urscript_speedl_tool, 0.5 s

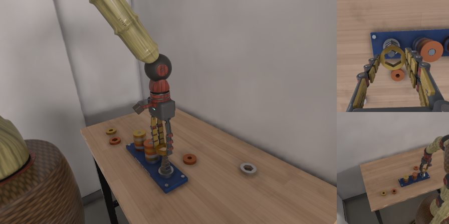R -40 392 589, -1 100 1, -56 -1 83, 56. Base. Camera 533, -2 41 91, 100 6 0

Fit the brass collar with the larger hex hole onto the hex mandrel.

speedl(in_tool([0.000, -0.009, 0.007, 0.01, -0.01, 0.02]), a=5)
rq_move(177)
set_base([0.000, 0.000, 0.000])
